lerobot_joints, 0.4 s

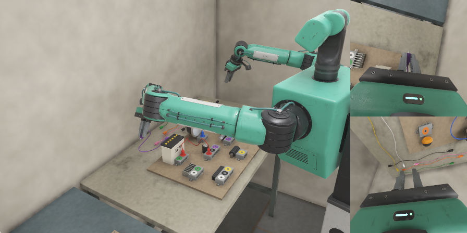R joints 81 50 -72 86 -106 81 -154, 732 -344 1103, 36 6 -93, -15 99 0, 22. L joints 95 26 -111 66 82 -104 -34, 703 315 1032, -17 55 -81, 95 30 0, 11. Torso joints 710. Base. Camera -321 982 1740, 68 -58 -46, -67 -74 -6
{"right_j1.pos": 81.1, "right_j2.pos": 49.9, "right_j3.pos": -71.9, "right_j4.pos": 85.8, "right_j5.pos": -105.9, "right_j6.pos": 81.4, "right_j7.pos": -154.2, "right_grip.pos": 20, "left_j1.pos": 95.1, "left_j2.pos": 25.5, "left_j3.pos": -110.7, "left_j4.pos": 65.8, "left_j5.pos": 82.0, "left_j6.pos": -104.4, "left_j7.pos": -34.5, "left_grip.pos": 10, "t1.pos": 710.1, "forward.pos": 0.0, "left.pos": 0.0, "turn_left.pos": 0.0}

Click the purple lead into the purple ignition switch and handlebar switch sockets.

{"right_j1.pos": 80.9, "right_j2.pos": 49.6, "right_j3.pos": -71.9, "right_j4.pos": 86.0, "right_j5.pos": -106.3, "right_j6.pos": 80.8, "right_j7.pos": -153.9, "right_grip.pos": 20, "left_j1.pos": 100.3, "left_j2.pos": 21.1, "left_j3.pos": -108.1, "left_j4.pos": 67.2, "left_j5.pos": 91.6, "left_j6.pos": -105.5, "left_j7.pos": -28.0, "left_grip.pos": 0, "t1.pos": 710.6, "forward.pos": 0.0, "left.pos": 0.0, "turn_left.pos": 0.0}
